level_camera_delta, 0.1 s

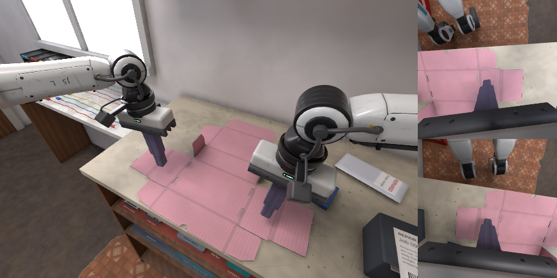R 129 403 234, -7 100 5, -87 -8 49, 0. L -131 403 383, 10 99 0, -91 9 41, 0. Base. Camera 469, 0 65 76, 100 0 0

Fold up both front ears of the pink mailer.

R504515455496500495501 L460514481501506507501
